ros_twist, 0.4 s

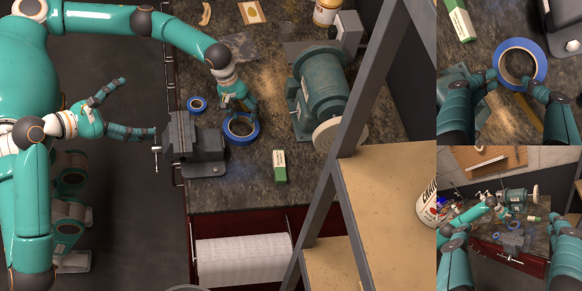R 396 -239 1147, 85 44 -29, 39 -89 -22, 126, tips 0 -75 146, 12 74 147, -12 74 147. L 692 -43 843, 33 -15 -93, -84 39 -37, 38, tips 0 28 145, 12 -27 147, -12 -27 147. Camera 476 -992 2060, 9 57 -82, 99 -11 3

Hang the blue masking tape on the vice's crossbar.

right_twist: {linear: {x: 0.000, y: 0.000, z: 0.000}, angular: {x: 0.00, y: 0.00, z: 0.00}}
right_gripper: {position: 0.126}
right_thumb: {thumb_x: 0.000, thumb_y: 0.000, thumb_z: 0.000}
right_index: {index_x: 0.000, index_y: 0.000, index_z: 0.000}
right_middle: {middle_x: 0.000, middle_y: 0.000, middle_z: 0.000}
left_twist: {linear: {x: 0.000, y: -0.002, z: -0.083}, angular: {x: 0.00, y: 0.00, z: 0.00}}
left_gripper: {position: 0.038}
left_thumb: {thumb_x: 0.000, thumb_y: 0.000, thumb_z: 0.000}
left_index: {index_x: 0.000, index_y: 0.000, index_z: 0.000}
left_middle: {middle_x: 0.000, middle_y: 0.000, middle_z: 0.000}
